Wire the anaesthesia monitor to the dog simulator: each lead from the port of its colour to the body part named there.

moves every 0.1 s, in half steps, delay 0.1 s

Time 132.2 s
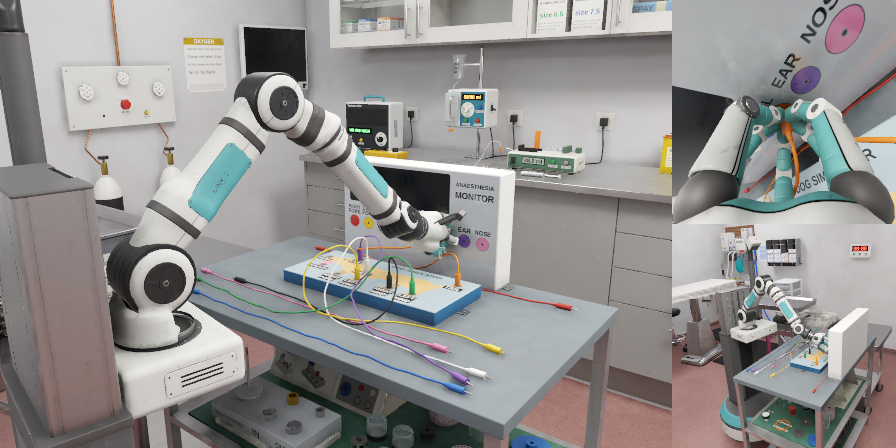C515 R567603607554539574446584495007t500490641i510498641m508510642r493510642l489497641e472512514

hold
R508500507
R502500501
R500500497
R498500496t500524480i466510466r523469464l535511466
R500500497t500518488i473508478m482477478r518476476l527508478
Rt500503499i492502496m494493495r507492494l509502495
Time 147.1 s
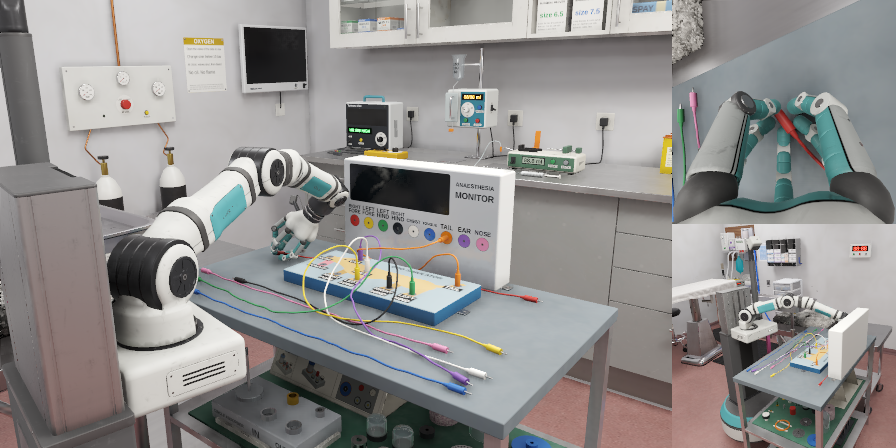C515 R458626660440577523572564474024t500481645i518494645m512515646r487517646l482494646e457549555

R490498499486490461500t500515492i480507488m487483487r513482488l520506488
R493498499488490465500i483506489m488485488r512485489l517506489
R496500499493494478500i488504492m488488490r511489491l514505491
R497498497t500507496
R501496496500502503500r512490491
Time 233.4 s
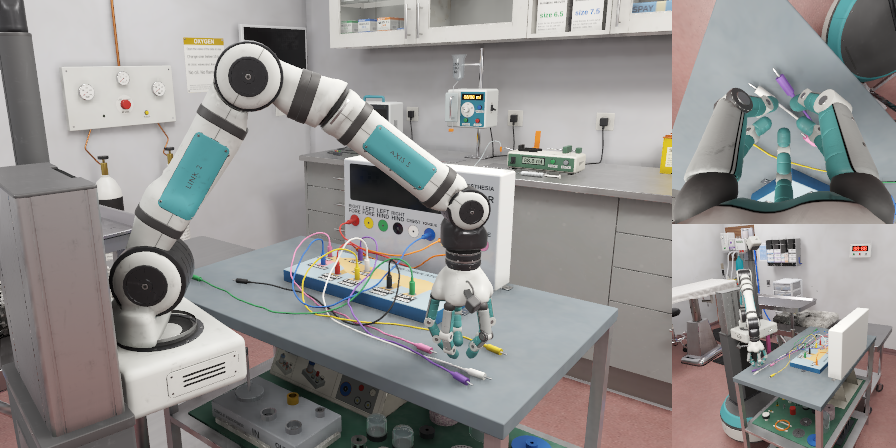C515 R553618489500600499444501583034t500476646i524492646m515520646r485520647l476493647e468500482

hold
hold
R499498502
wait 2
R497498500
hold
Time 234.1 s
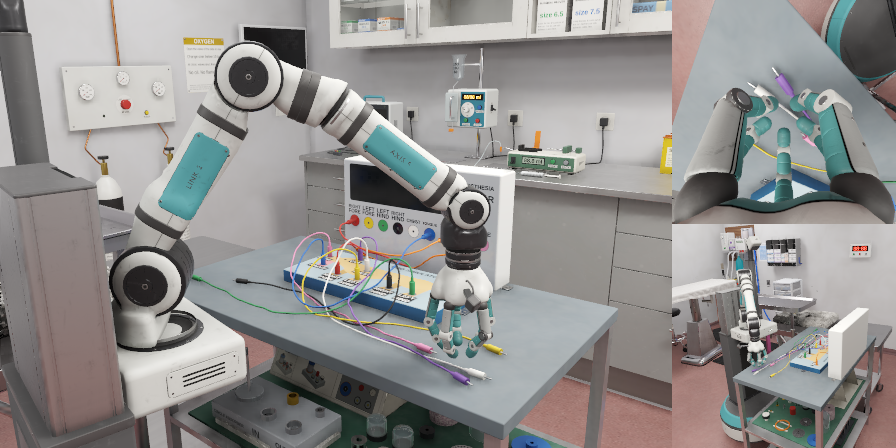C515 R554618489500600499444501583034t500476646i524492646m515520646r485520647l476493647e468500482

hold
R499506489
R497516476500504500500
R498524469
R498528469501504498500
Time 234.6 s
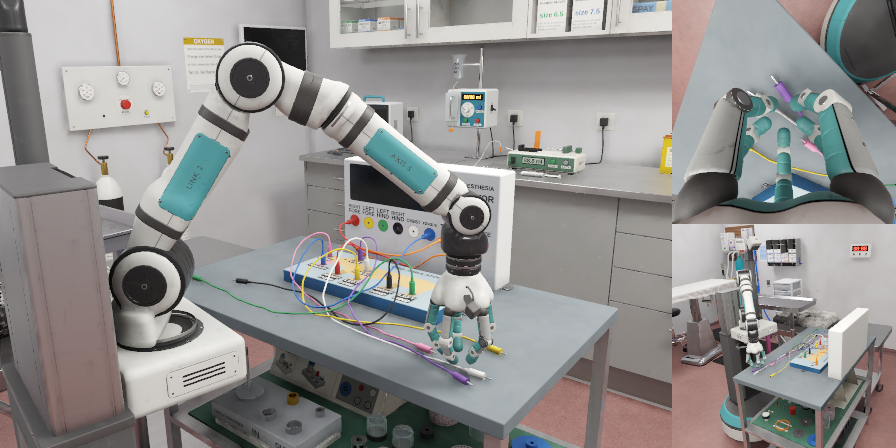C515 R553621485500600499445501584034t500476646i524492646m515520646r485520647l476493647e469501481

R497530479500504500500
R496528489l501500500
R498520496t500503500i496501500m498498500r503497500l504501500
R498514499t500504501m497497501r503496500l505501500
R498508499i496501500r503496500l504501500
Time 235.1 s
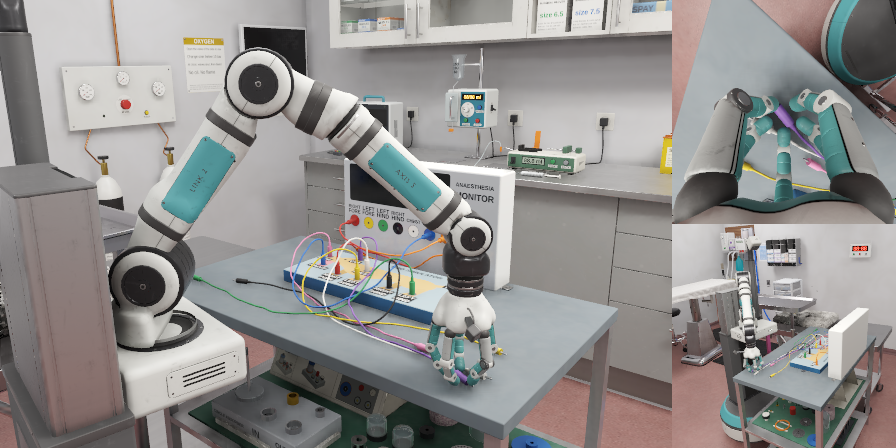C515 R553627482500600499447501585031t500477646i523493647m514519646r486519647l478493647e472503480

R500502497t500499500i499500500m499500500r501499500l501500500
Rt500500499i499500499m500500499r501499499l501500499
hold
R498498499t500501500i498501499m499498499r501498499l502501499
hold
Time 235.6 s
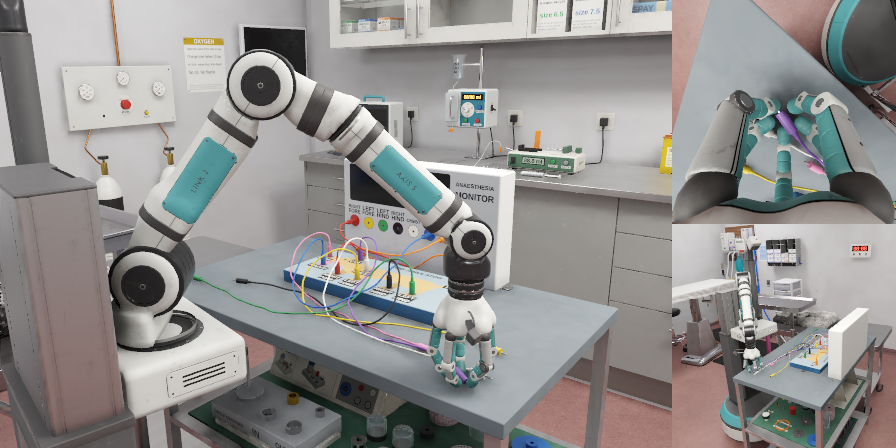C515 R554628482500600499447501585027t500479646i520493646m513518646r488517646l481494646e473503480

R497496500490500494500
R496494502476500484500m499499500
R493492505465500477500
R491492508459500474500r501500500
R492492509457500473500
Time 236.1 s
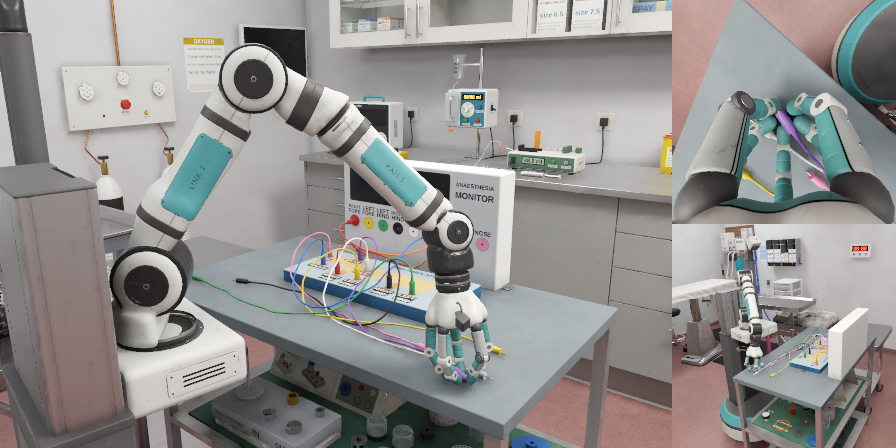C515 R553627482512597479448524582025t500479646i518494645m513516646r488516646l483494646e469501483

R494494510456500472500
R495494509456500472500
R493496508459500471500i500500501
R496496505470500479500
hold
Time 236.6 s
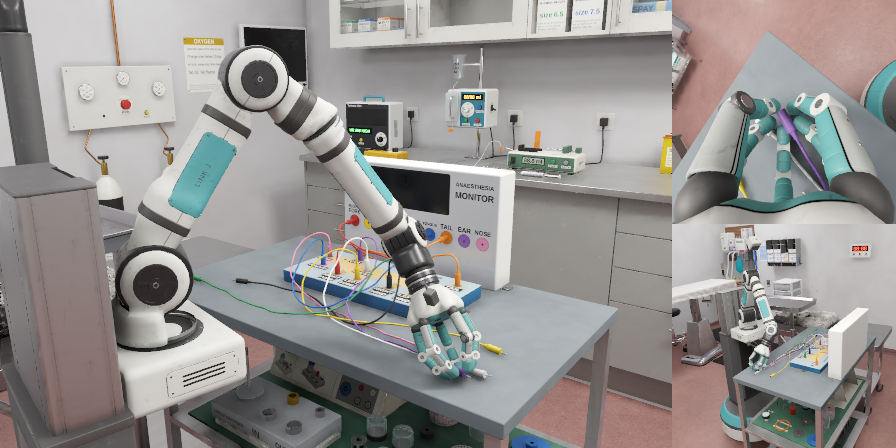C515 R552626484535574443460567563025t500479646i518494646m513516646r488516646l483494646e468502495

hold
hold
hold
R501500496515500510500t500502500i498501499m498498499r502498499l502501500
R502500491532500521500t500507497i491503495m493492495r507491495l509503496
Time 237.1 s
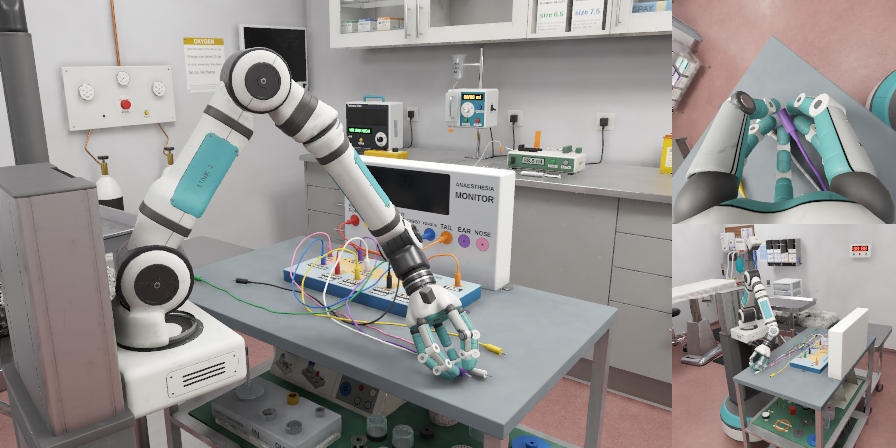C515 R552626484535575444460566563025t500479646i518494646m513516646r488516646l483494646e468502495

R505500488537500522500t500513493i483506489m488485489r512485489l517506490
R505500491531500516500t500515492i480506487m486482487r514482487l520506487
R502498494518500510500i484505490m489486489r511486489
hold
R497498500498500499500r510488490
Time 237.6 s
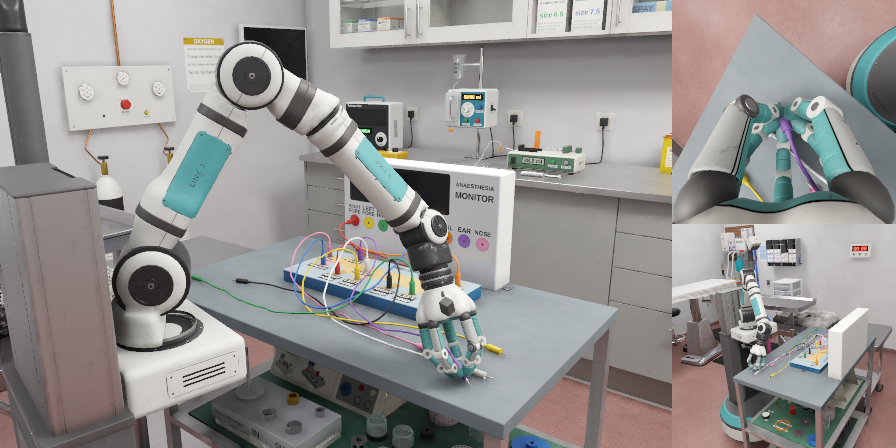C515 R553626482523591464452542577010t500487643i511496643m509510643r492509643l490496643e466500488

R497498500494500495500
R497498500493500496500
hold
R500498500498500499500
hold
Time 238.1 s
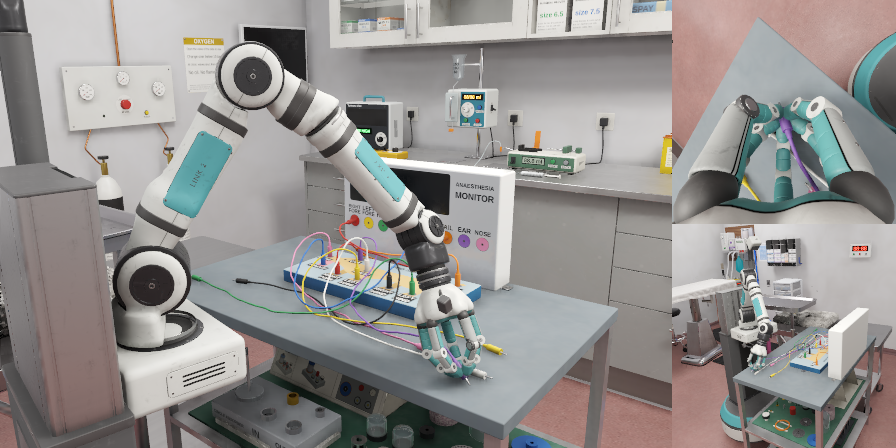C515 R553626483525588460453547575010t500487643i511496643m509510643r492509643l489496643e466500489

hold
hold
R497484503500500497500
R495468509502498494500
R496454520505490491500
R496442534505482488500
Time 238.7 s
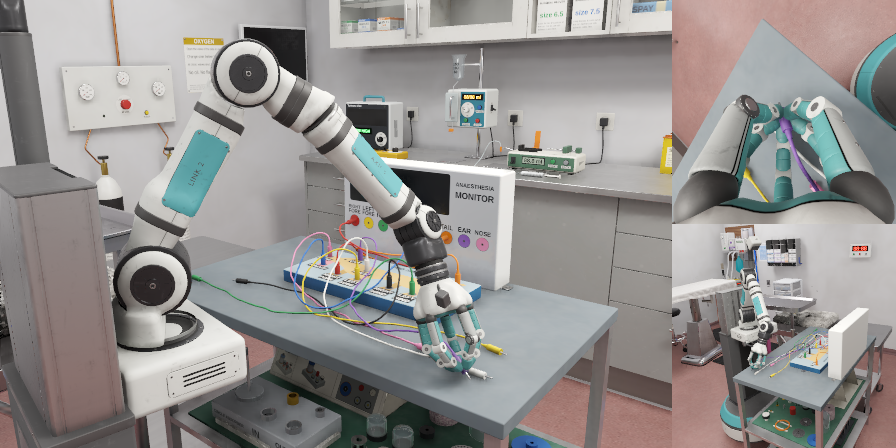C515 R553623484527588461454547575010t500487643i511496643m509510643r492509643l490496643e463499489

R498436557508468485500
R501436578512456484500
R503442591512448484500
R508450597509442484500
R509460599507440483500
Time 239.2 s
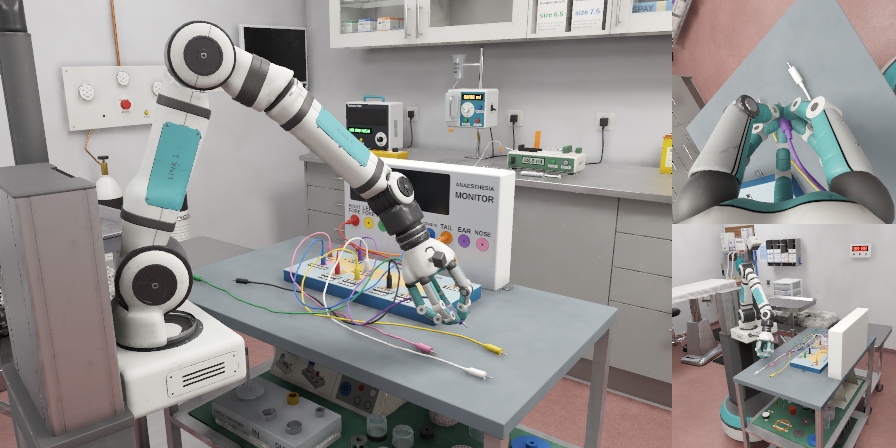C515 R554607502549585481437549560010t500487643i511496643m509510643r492509643l489496643e447492486

R512468598506440481500
R512474601504440480500
R515478604503442479500
R517484605503442476500
R518488607501444474500
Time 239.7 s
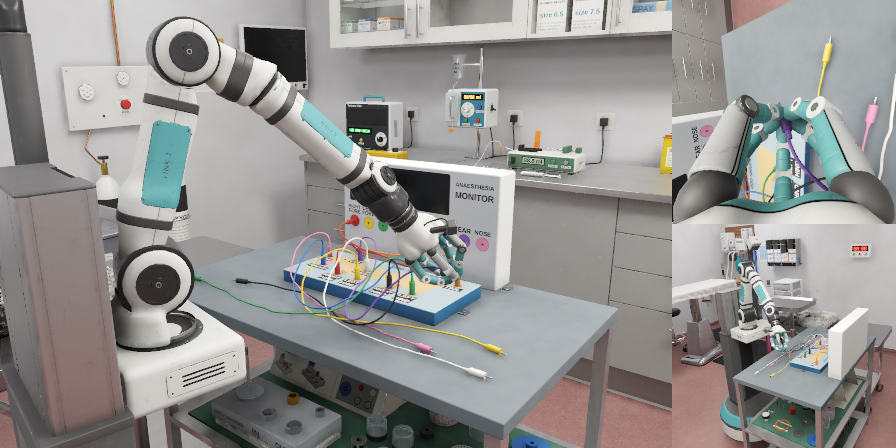C515 R558597534565573520424562518010t500487643i511496643m509510643r492509643l489496643e444491487

R517492608501446474500
R518496607503448473500
R521500606502452470500
R524504606502456470500
R525510605504458471500
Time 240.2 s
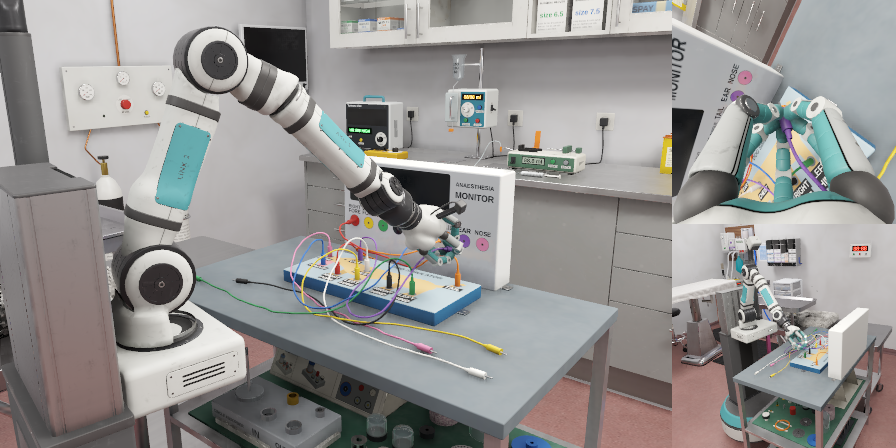C515 R563595562565558549439578487010t500487643i511496643m509510643r492509643l490496643e452495493

R528516602503462473500
R527522588503472479500
R524526572503480484500
R520526550502488491500
R516524530
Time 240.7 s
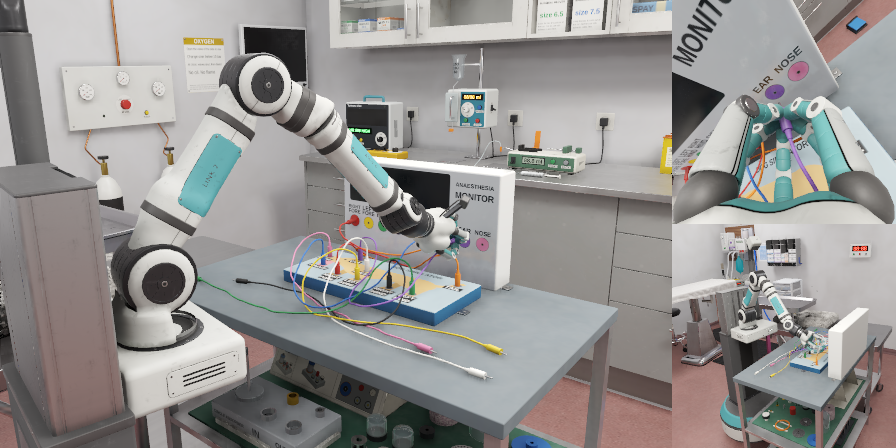C515 R570600590557543570465590473010t500487643i511496643m509510643r492509643l490496643e470507506

R508514512
hold
hold
hold
hold
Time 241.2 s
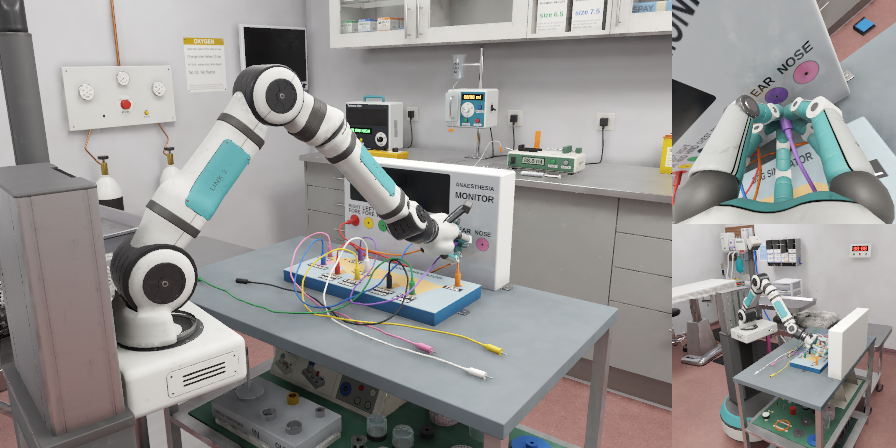C515 R571603593557543570466590473010t500487643i511496643m509510643r492509643l490496643e471508508

hold
R503498497
hold
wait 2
R500500503
R502500507
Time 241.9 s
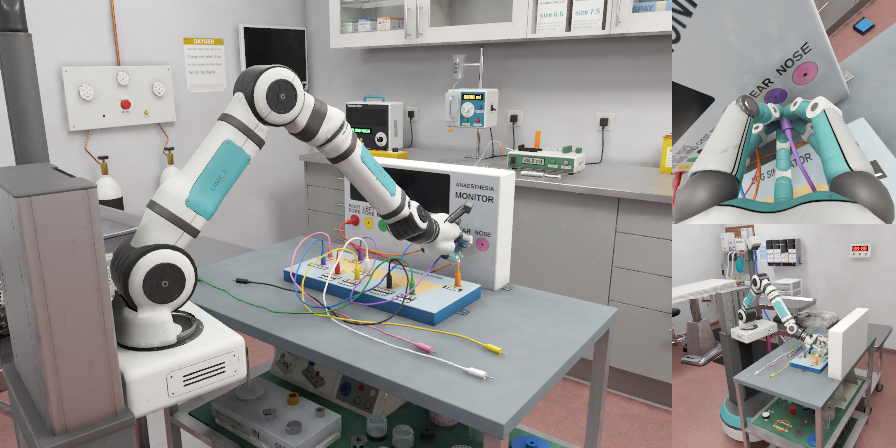C515 R572603593557543570465590473010t500487643i511496643m509510643r492509643l490496643e472509508

R505498510
R508498509
R511498509
R509498508
R505496504
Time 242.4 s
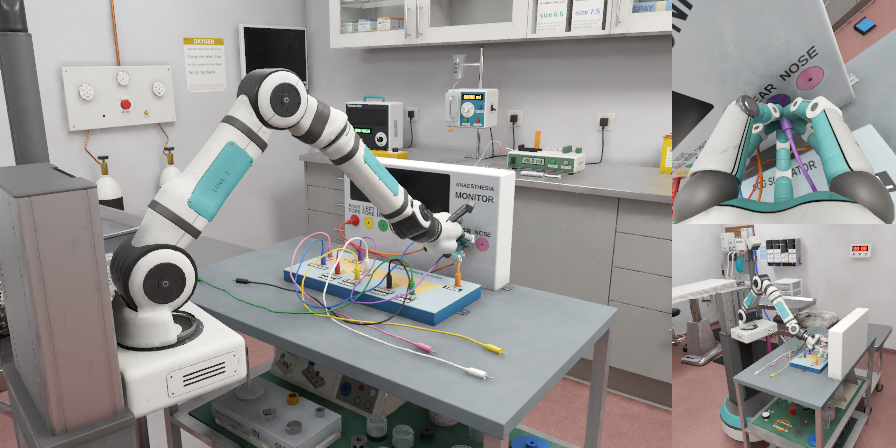C515 R574603596557543570465590473010t500487643i511496643m509510643r492509643l489496643e473510510

R503498500
hold
hold
hold
R503498503t500518487i474509479m482478479r517478479l527509478
R505498504t500527478i464512464m476470464r523470464l536512463
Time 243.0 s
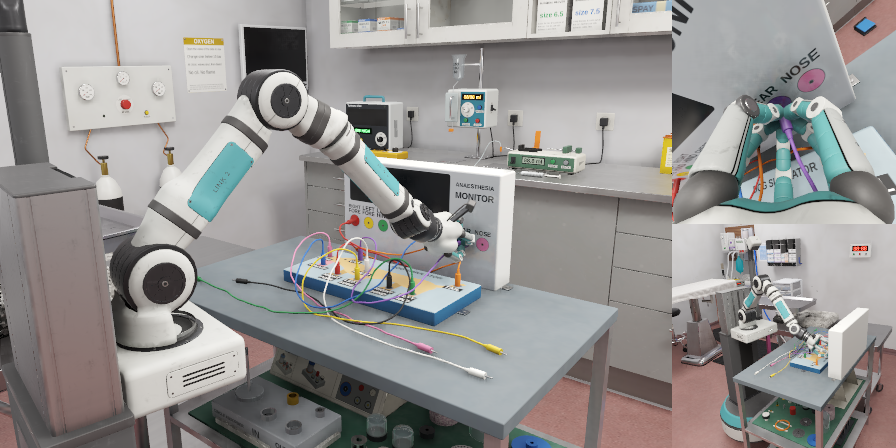C515 R574603596557543570465590473009t500487643i511496643m509510643r492509643l490496643e473510510

R511498509t500527477i463512462m476469462r524469462l537512461
R514500515l536512462
R517500517i464512463
R518500519
R517498515t500525480
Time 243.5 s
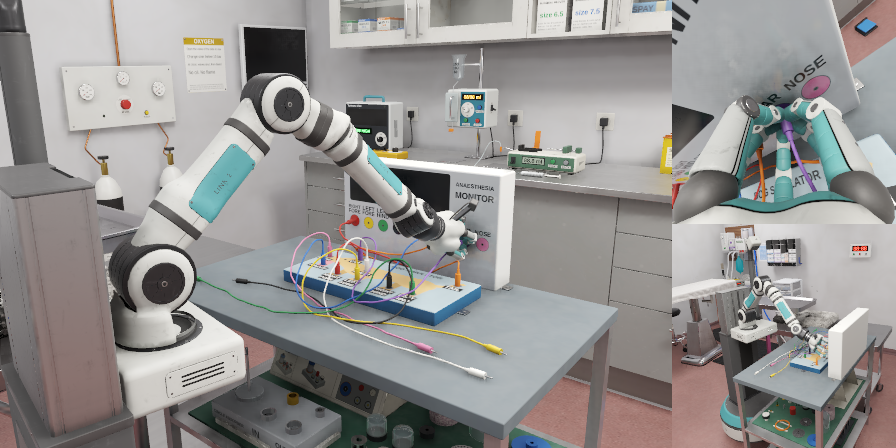C515 R576603599557543570465590473007t500490641i511497642m508510642r492509642l490498642e475512511

R515500513
hold
hold
R508500507
R503500500
R500500497
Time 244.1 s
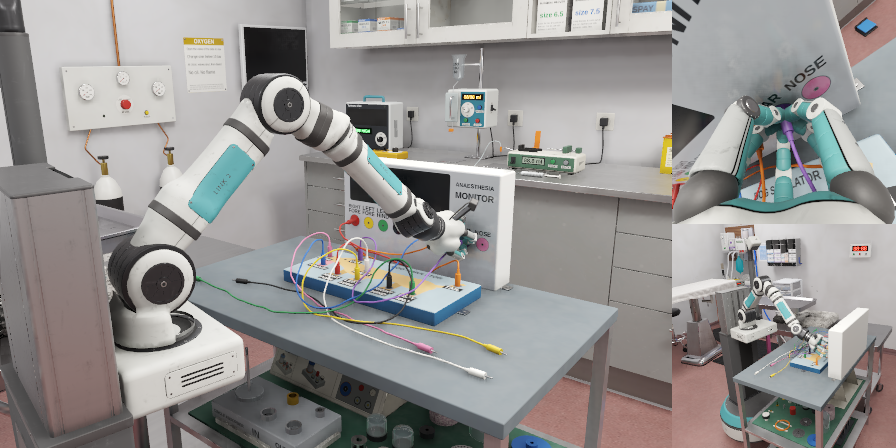C515 R576603599557543570466590473007t500490641i511497642m508510642r492509642l490498642e474512511

R498500496i464511464m477469463r523469463l536511463
R500500497t500518487i472509476m481475475r519476475l528508476
R501498498t500503499i491503495m493492494r507492494l508502495
R500498497t500491504i507498504m503505503r497506503l492497504
R497500495t500489505i510497505m504507504r495508504l489496505
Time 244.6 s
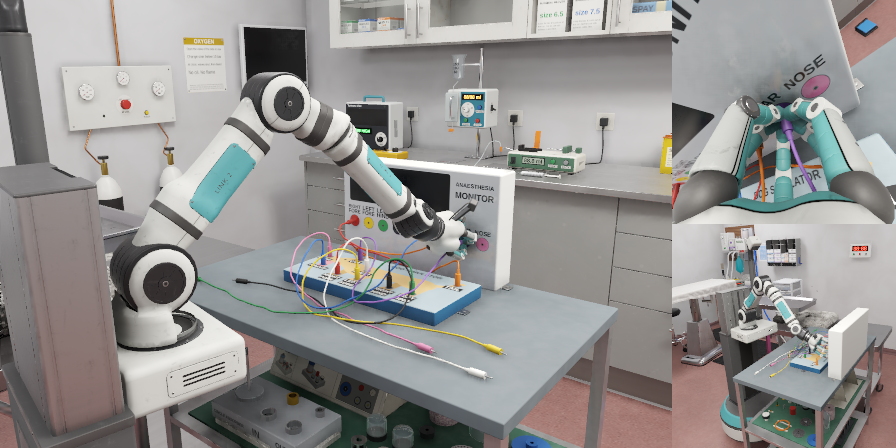C515 R576603598557543570466590473011t500487643i512496643m509511644r491510643l489496643e474512511

R494500489t500489505i511497505m504508504r495509504l489496505
R488498484t500491504i507498502m504507503l493498502
R491496486t500493503i502499500m504506502r499502501l498500500
Rt500499500i499500499l501500499
Rt500502499
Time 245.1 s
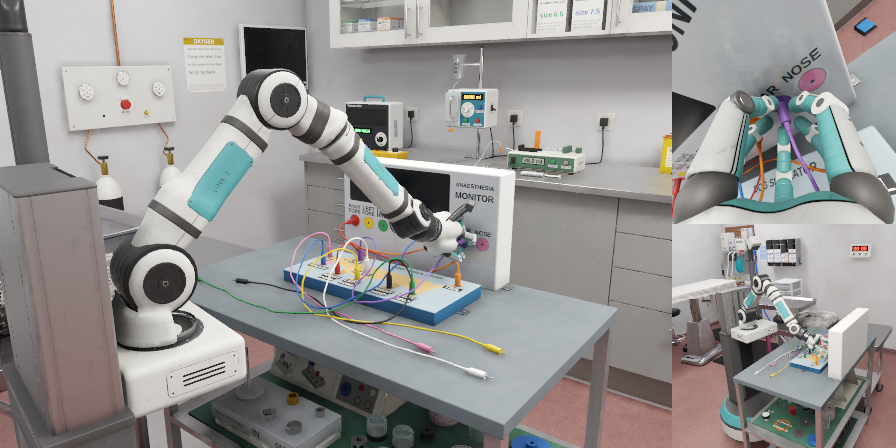C515 R574603596557543570465590473030t500476648i521493647m513519647r487518647l479493647e473510510

Rt500503499i499500500r501499500l501500500
R497498495t500500499i501499500m503503500r499501499l498500500
R489494485t500497499i503499500m504504499r498503499l496499500
R479488476499500502500m504504500r498503500
R461478466t500498500m503503500
R439472460500500506500
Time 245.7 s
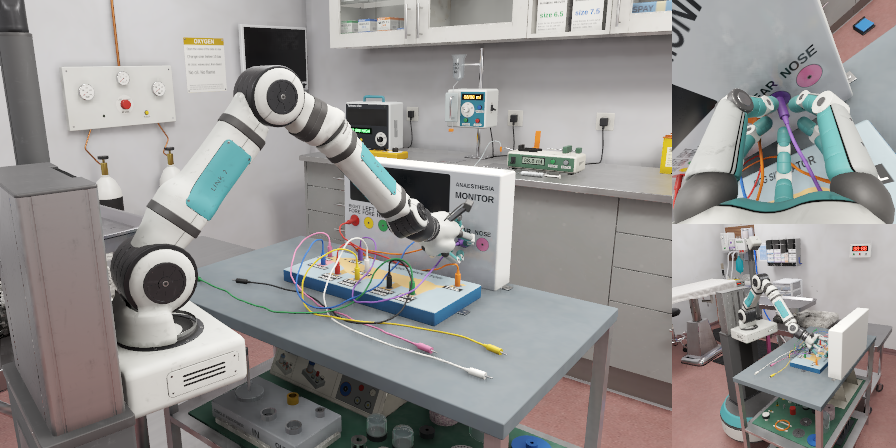C515 R571602593557544570465589472035t500475646i523493646m516522647r486520646l477493646e469506506

R414468461505506515500i501500500m501501500
R396466470512514526500
R398470479518522540500m499499500
R410478490524530551500m498498500
R422486498529536555500m497497500
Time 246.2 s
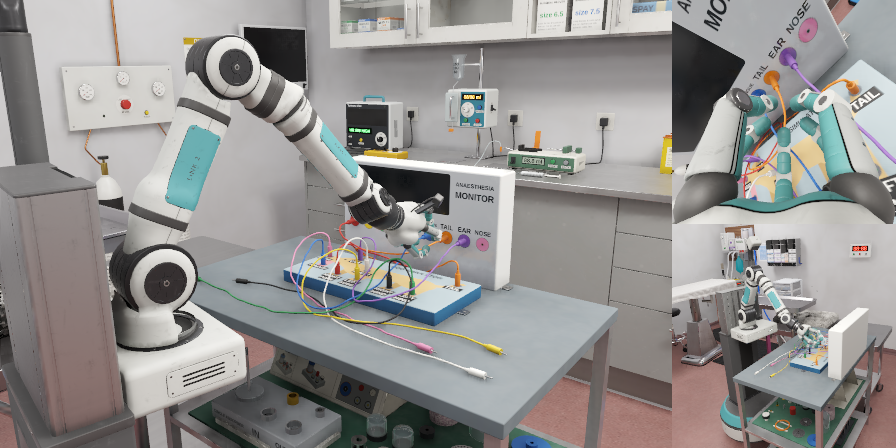C515 R549594585555549568446583484037t500475647i524492646m518523647r485520647l476492646e453496498

R428490500530538553500
R432490501529538552500
R434490503529540552500
R435492504527540551500
R437494505526540552500
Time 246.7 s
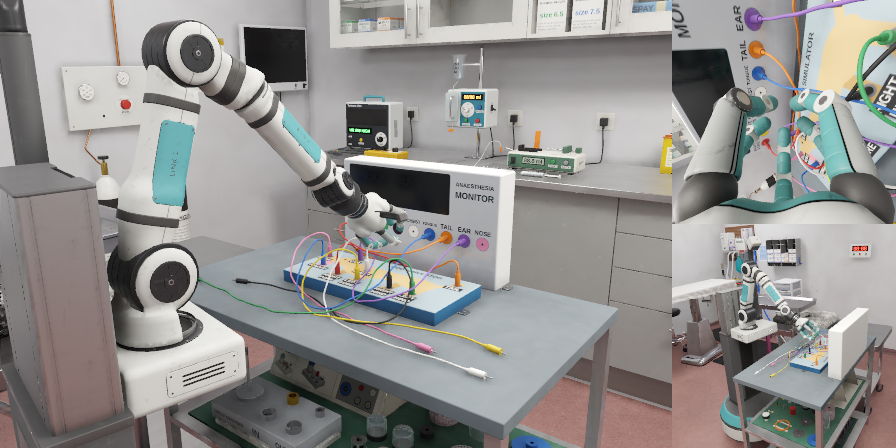C515 R527592585552558563415539534034t500475647i524492646m515520647r485520647l476492646e437491490

R438496507526542552500
R438498507527544551500
R437498508526544549500
R437498508524544551500
R435502510523544550500
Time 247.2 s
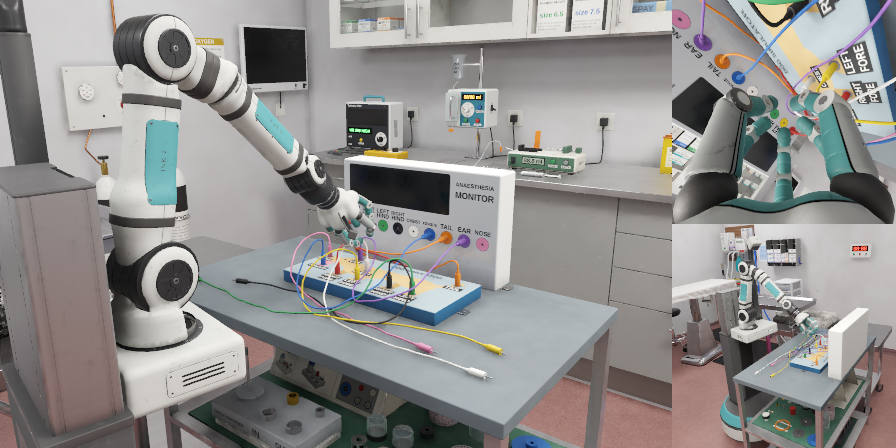C515 R510591587546567558430487570034t500475647i524492646m515520647r485520647l476492646e430489485

R435502510521546548500
R437502511521548548500
R436502513520550550500
R434502511519550548500
R434502511517550547500
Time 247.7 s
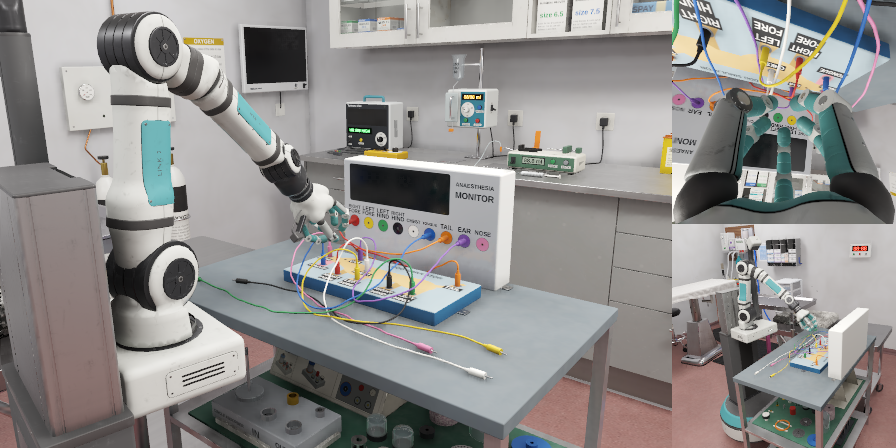C515 R492592591539575553482450584034t500475647i524492646m515520647r485520647l476492646e426489482

R436504513516552549500
R436504513514552547500
R434506514513552546500
R434506514510554546500
R433506516506556545500
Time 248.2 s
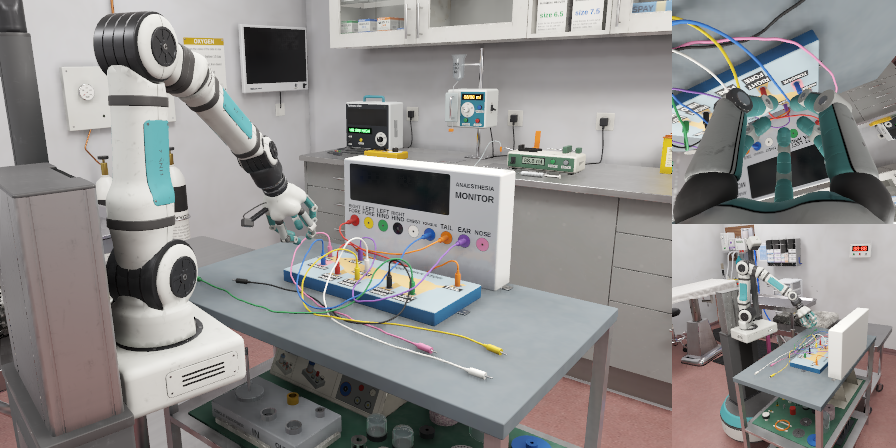C515 R474594594529583547546445570034t500475647i524492646m515520647r485520647l476492646e426489483

R433508516504556544500
R430510516504558541500
R430510516501560538500
R429512517498560538500
R427512519497560537500
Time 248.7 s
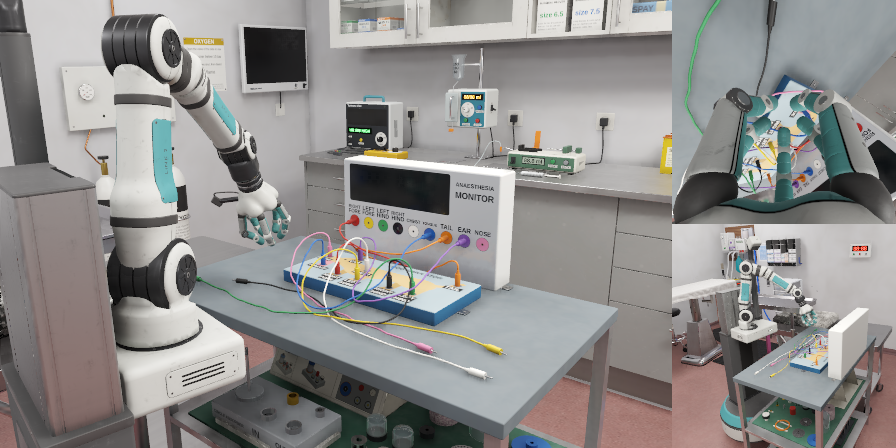C515 R456596598519591537589468533034t500475647i524492646m515520647r485520647l476492646e426489488

R425514519494562534500
R422516519491564532500
R419520522488564529500
R415524524486564528500
R408532526484564524500
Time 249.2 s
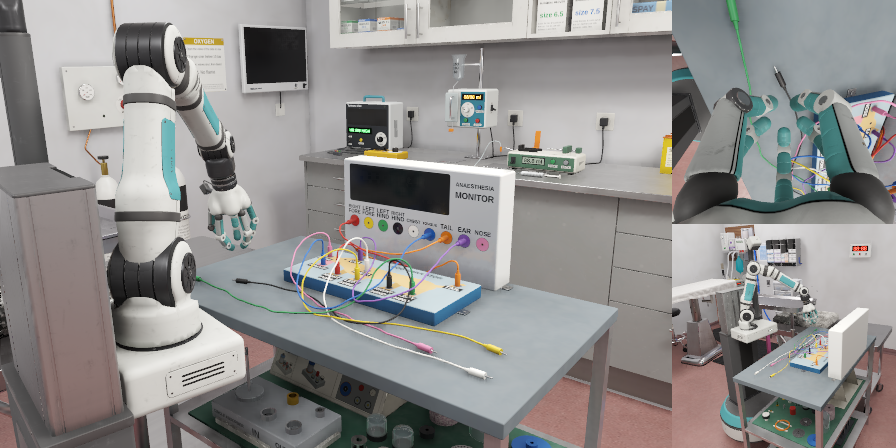C515 R432602605507598520596499470034t500475647i524492646m515520647r485520647l476492646e425493504

R405538526483562520500
R414544525482546514500
R429546520485528508500
R453544511489514504500
R475536504494502500500
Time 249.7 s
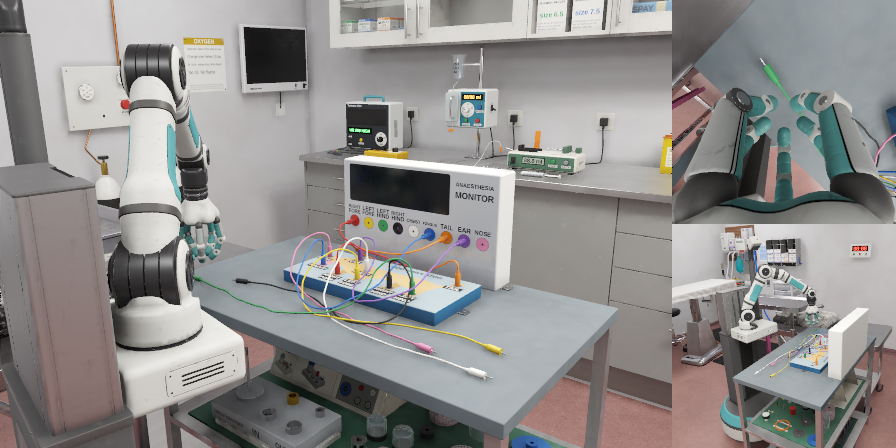C515 R411613611500600504575503434034t500475647i524492646m515520647r485520647l476492646e420499520

R490520502
hold
hold
hold
R499508510499502502500
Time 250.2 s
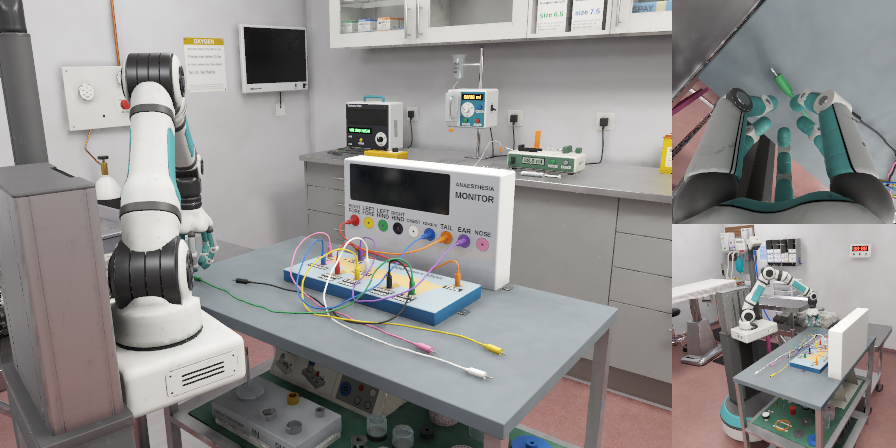C515 R407618612500600501574501433034t500475647i524492646m515520647r485520647l476492646e418502524

R496518523
R495526527500502500500
R493528523501504498500
R495528514
R499524504t500502500i499500500m498498500r501498500l501500500
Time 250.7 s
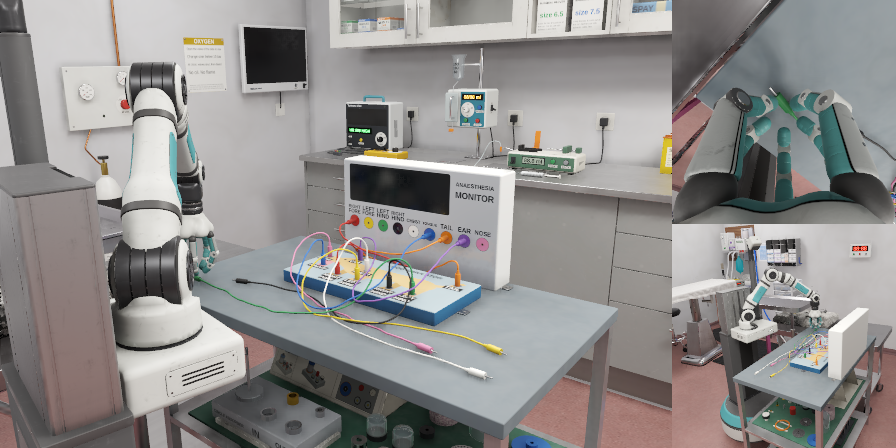C515 R406623618500600500573501431034t500475647i524492646m515520647r485520647l476492646e418507531

R501518498t500505500i496501500m497495500r503496500l504501500
R500510497
R498504499t500499500i496501500r503496500l505502500
R497502500t500500499i499500500m498498499r501498499l501500500
Rr501499499
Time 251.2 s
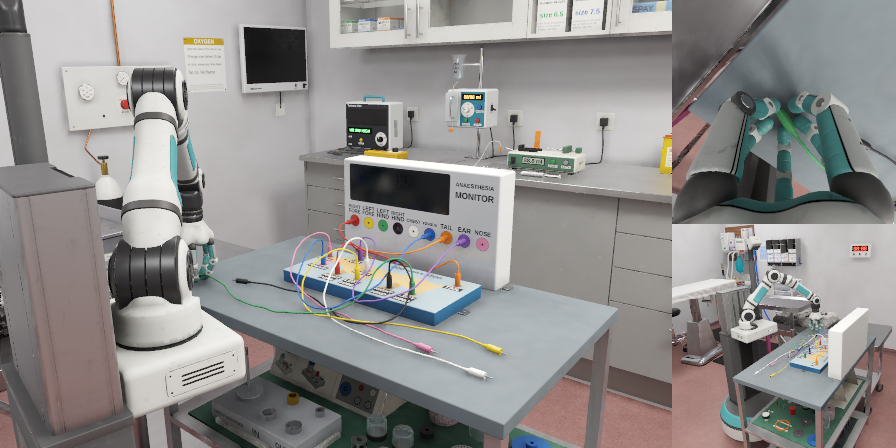C515 R406628619500600501572501431027t500478647i520493647m513516647r488517647l480494647e417509534

hold
Rt500501500l499500499
R500498497503500503500
R501496496512500513500
R504492493521500524500
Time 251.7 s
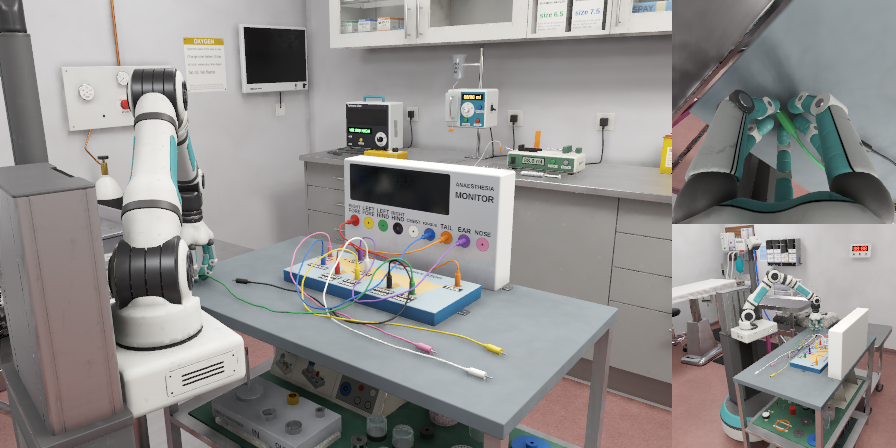C515 R405628619497600503572504431026t500478646i520493647m512516647r487517647l479493646e418507532

R507492492529500531500i500500499
R507492492532500533500
R507492492529500531500
R507494492526500528500
R505496494523500525500
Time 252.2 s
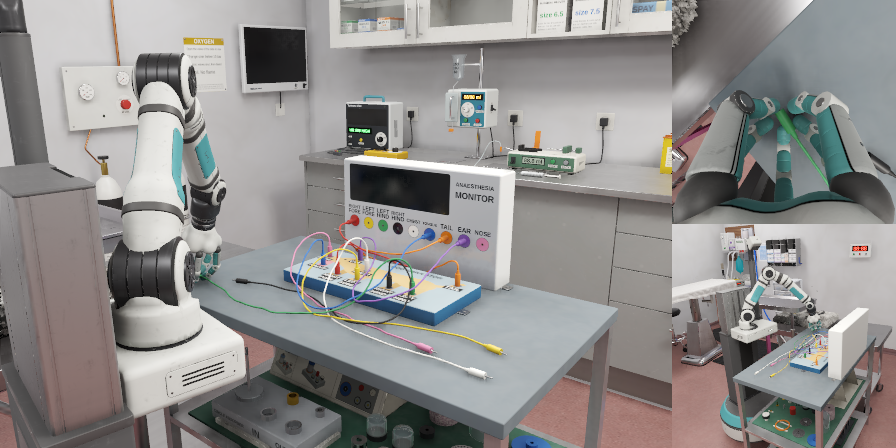C515 R406627618473593526567537436025t500479646i520493646m512515647r487516647l479493646e424502524

R505494494524500524500
R505496494524500524500
R507496492524500524500
R504496495515498516500
hold
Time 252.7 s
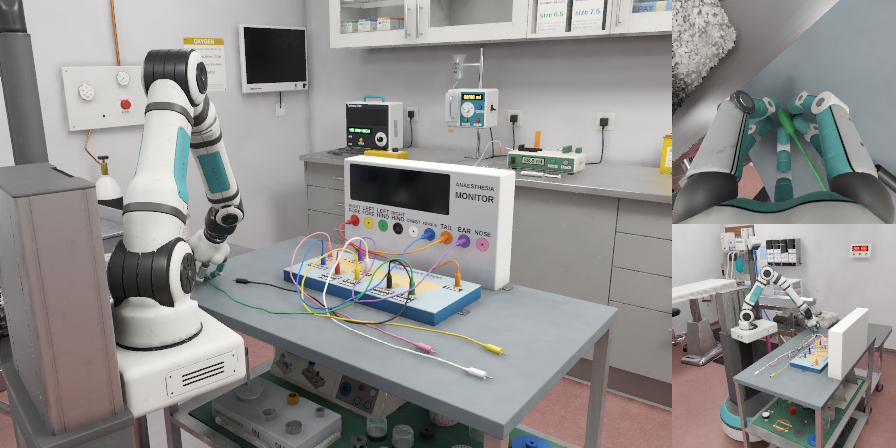C515 R407626617453576545555565447025t500479646i520493646m512515647r488516647l479493646e429501522

R498498499500500500500
hold
hold
hold
hold
R496498499491500489500t500504499i495502498m496495497r504495497l506502498
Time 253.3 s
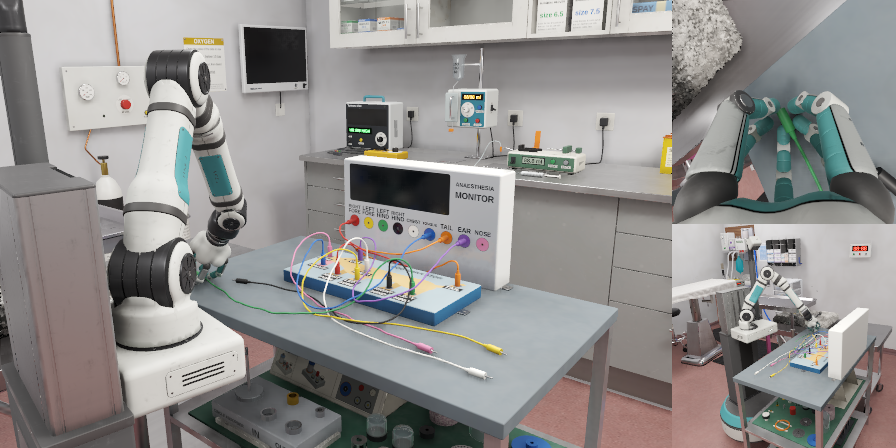C515 R407625617451574546554567449025t500479646i520493646m512515647r488516647l479493646e430501523

R493498502480500480500t500510496i487504494m491488492r509488492l513504494
R490498505477500475500t500515492i480507488m487483486r513482486l520507488
R493500505477500475500m488485488r512485488l517505489
R497498503483500480500t500511494i487505492m491488491r509489492l514505492
R500498500491500489500m491489492
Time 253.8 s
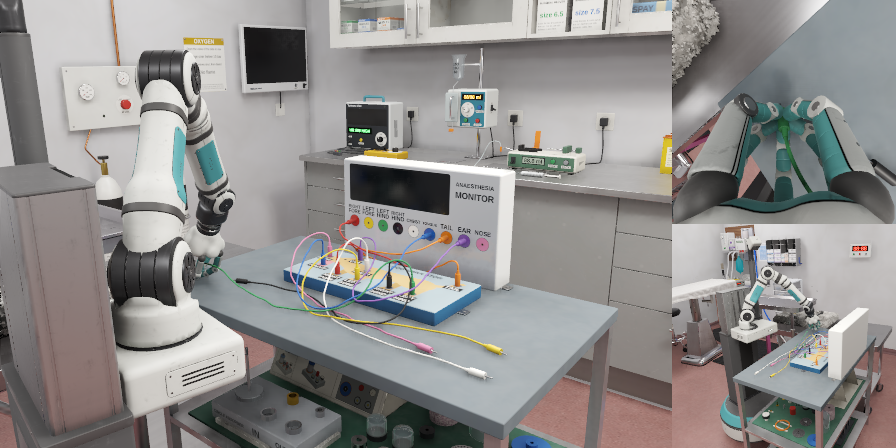C515 R406626618468590530565544439008t500486643i511496641m507508642r493509641l488496642e425501523

R501498496498500499500
R501498496505500504500
R503498497506500505500i487505491l514505491
R503498497505500504500
hold
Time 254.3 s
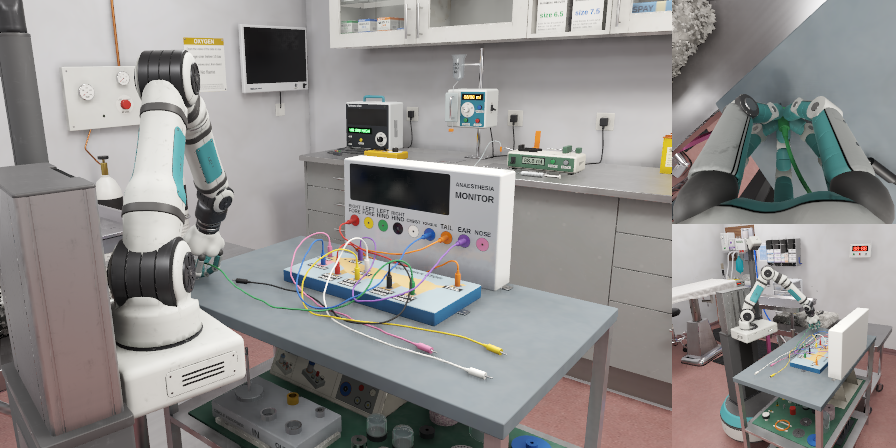C515 R406626618466589532565546439008t500486644i511496642m507508642r493509642l488496642e425501523

R500498497502500501500
hold
hold
R503482497503502500500
R510466495506502500500
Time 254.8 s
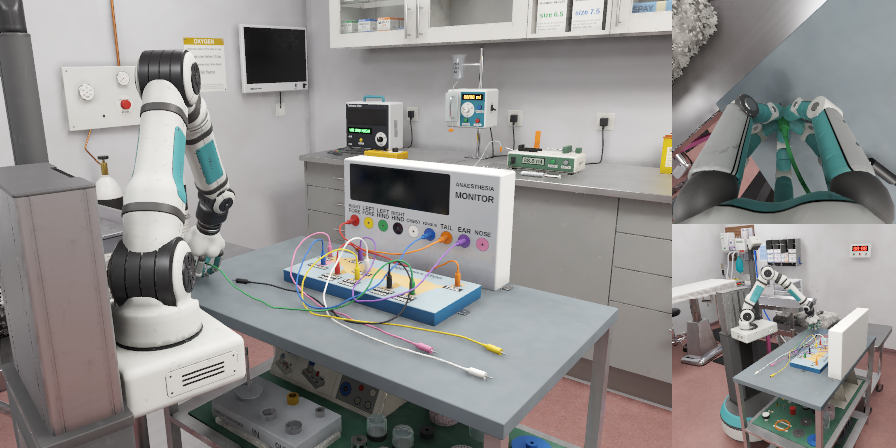C515 R406625618466588533564547439008t500486644i511496642m507508642r493509642l488496642e426500522

R525450493511506496500
R541442493517510493500
R563434495522516487500i486505491m492489492r508490493
R588436497527522478500
R599444499530526475500
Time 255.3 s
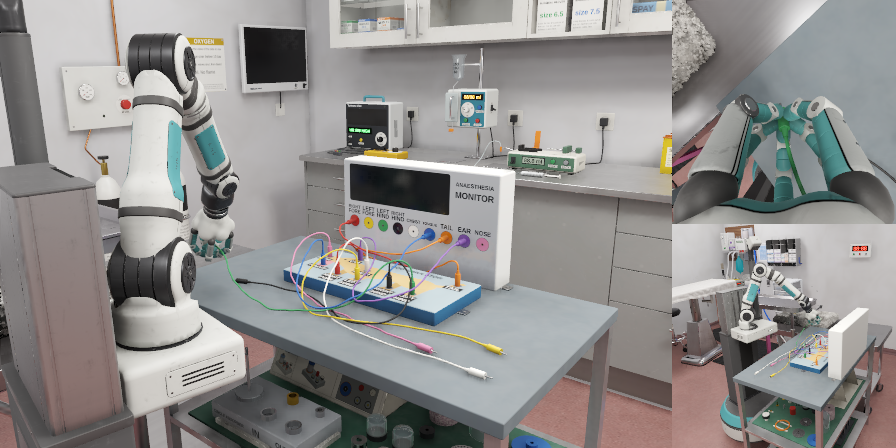C515 R421609618480583552562552441008t500486644i511496642m507508643r493509643l488496642e427493506

R605454502529528473500
R611464504528530471500
R611470507526530470500
R614476507523530467500t500511494m490487490r510487490l515505491
R615482508522530466500
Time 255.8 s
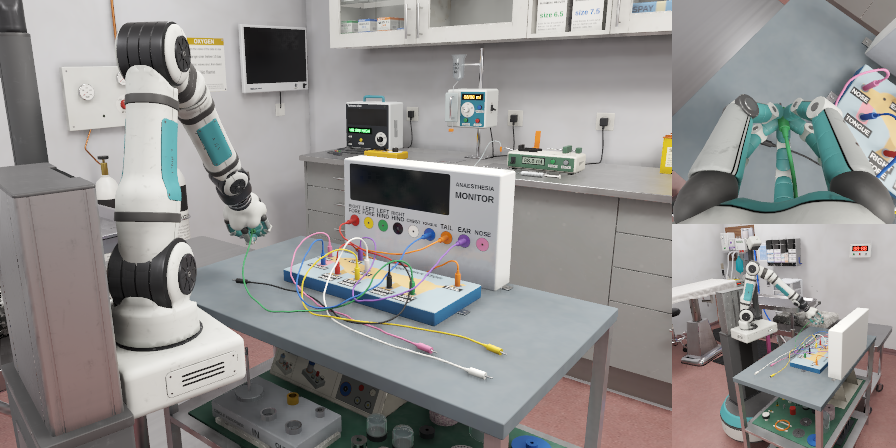C515 R452599620517568572559551438008t500486644i511496642m507508643r493509643l488496643e428491498

R617488510521528468500
R617490512519528466500
R618494514519528466500
R617498515516528466500
R616500517516528466500
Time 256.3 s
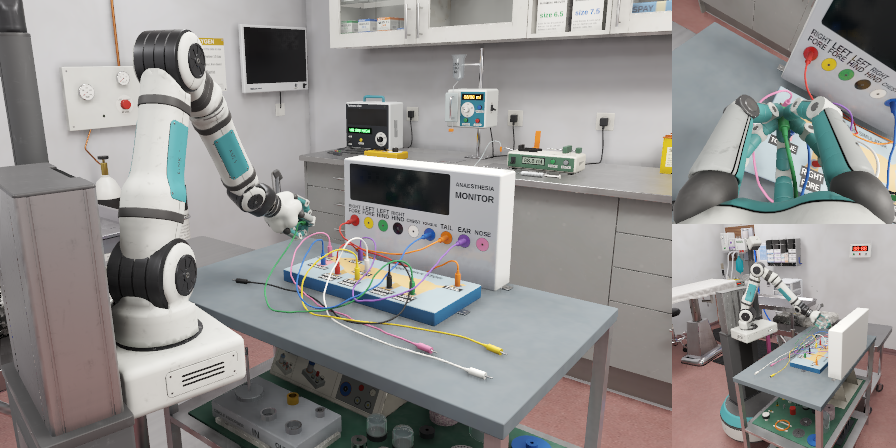C515 R485596624554544572557544431008t500486644i511496642m507508643r493509643l488496643e433495510

R615506518515528468500
R615512521514526469500
R612518524512524471500
R596524524511520475500
R579526522509516484500
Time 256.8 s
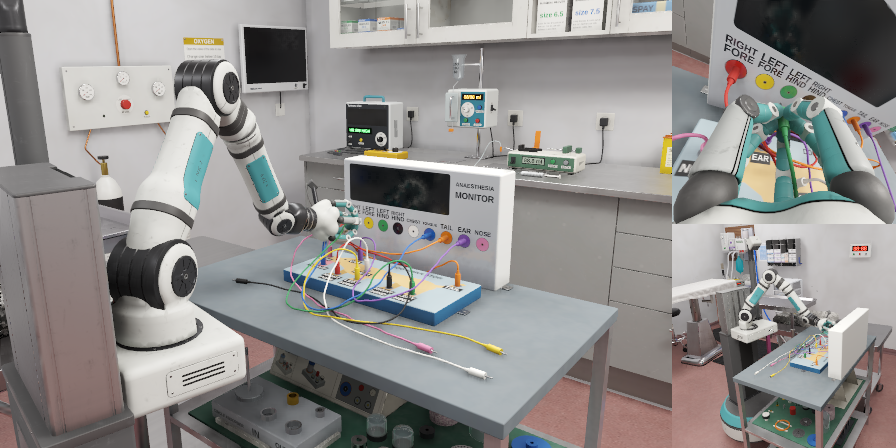C515 R516598630577518561551539423008t500486644i511496642m507508643r493509643l488496643e444509531

R555526519505510491500
R534524516504504495500
R515514508
R504504501500500500500
hold
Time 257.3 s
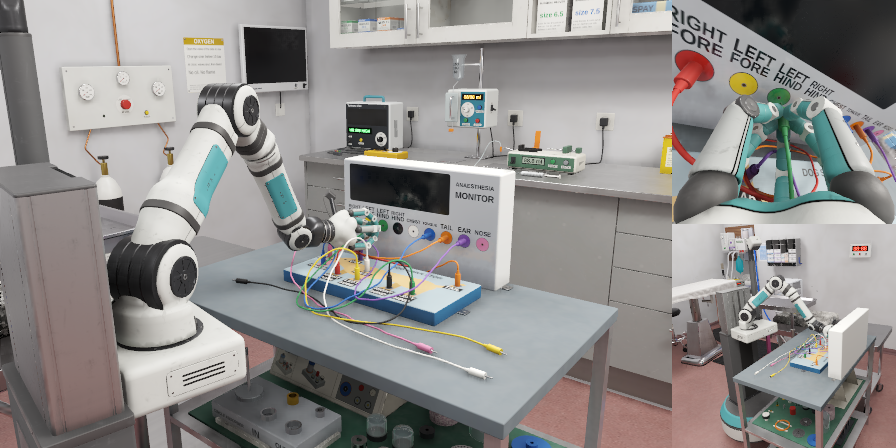C515 R525603634581513558549539422008t500486644i511496642m507508643r493508643l488496643e449516537

hold
hold
hold
R503498500
R505498504501498498500
